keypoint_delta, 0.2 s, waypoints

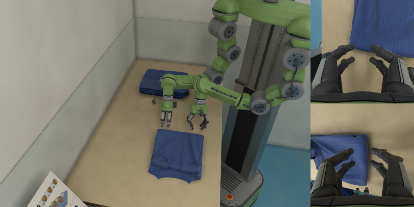R 72 1044 1174, -4 98 -20, 17 21 96, 39, tips 19 -28 146, 18 28 146, -18 28 147, -18 -28 147. L 247 1044 1144, -4 98 -20, -100 -4 2, 40, tips 18 28 146, 18 -28 147, -18 -28 147, -18 28 146. Base. Camera 1130, 0 61 79, 100 -1 0

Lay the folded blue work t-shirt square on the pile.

R500505499502501505500499496t500500500i500500500m500500500r500500500 L500505501497496480501504517t500500500i500499500m500499500r500500500 B500500500
